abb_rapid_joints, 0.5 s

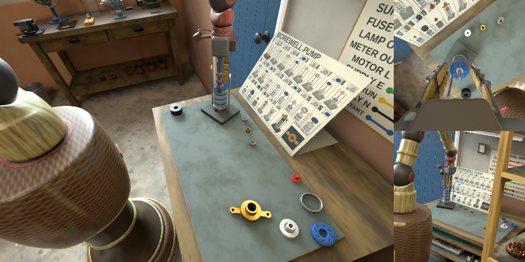R joints 8 22 28 85 0 45 41, 636 -87 159, 0 0 -100, -76 -65 0, 60. Torso joints 299. Base. Camera 218 -561 555, 36 59 -72, 81 -58 -8
MoveAbsJ [8.3,22.1,27.8,84.7,0.2,44.9,41.3], vmax, fine, tool0;
g_MoveTo 59.9;
Set_torso [299.4];
Set_base [0.0,0.0,0.0];

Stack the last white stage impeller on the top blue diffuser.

MoveAbsJ [8.3,21.3,27.4,84.9,0.2,45.9,41.4], vmax, fine, tool0;
g_MoveTo 65.0;
